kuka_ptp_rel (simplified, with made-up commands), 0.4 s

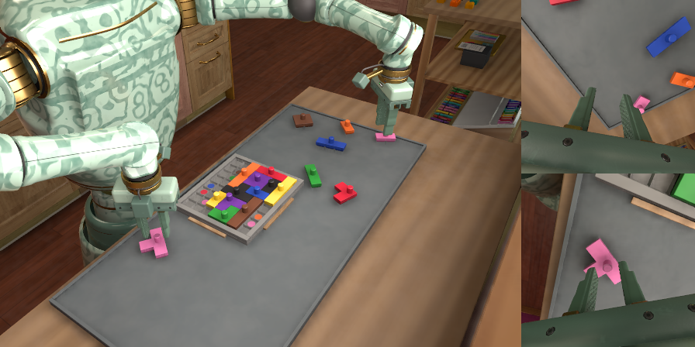R joints 115 48 -119 132 -120 82 -64, 380 -191 853, -1 0 -100, 84 55 0, 30. L joints 103 37 -92 61 127 -109 -75, 634 311 916, -1 0 -100, -71 70 1, 34. Torso joints 247. Base. Camera 929 -578 1491, -47 63 -62, 82 57 -3

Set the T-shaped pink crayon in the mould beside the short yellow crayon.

R: PTP_REL {A1 -2.55, A2 -0.62, A3 -1.07, A4 -1.03, A5 -2.36, A6 -1.62, A7 1.16}
R: GRIP(21.5)
